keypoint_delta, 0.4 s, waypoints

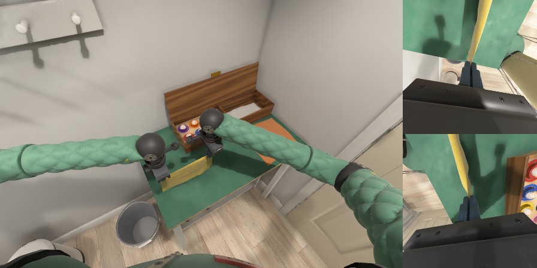R 38 667 439, 1 100 1, -50 0 87, 2. L -154 668 329, 0 100 0, 50 0 -87, 2. Base. Head 2 50. Camera 812, 0 77 64, 100 0 0

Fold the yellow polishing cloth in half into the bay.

R569464550497500504502500496 L570464549497501504501501496 B500500501
